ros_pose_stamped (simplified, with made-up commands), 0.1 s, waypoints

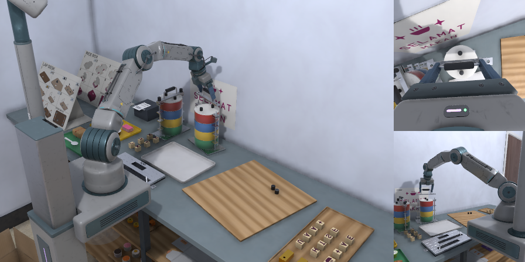R 774 145 289, 35 -8 -93, -24 -97 0, 94. Base. Camera -634 -1107 1091, 64 60 -47, 69 -73 1
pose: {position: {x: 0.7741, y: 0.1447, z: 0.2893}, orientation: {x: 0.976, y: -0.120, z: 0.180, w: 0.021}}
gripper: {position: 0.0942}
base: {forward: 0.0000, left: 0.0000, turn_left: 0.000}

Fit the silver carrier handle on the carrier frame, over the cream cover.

pose: {position: {x: 0.7687, y: 0.1429, z: 0.2662}, orientation: {x: 0.976, y: -0.120, z: 0.180, w: 0.021}}
gripper: {position: 0.0843}
base: {forward: -0.0002, left: 0.0000, turn_left: 0.000}
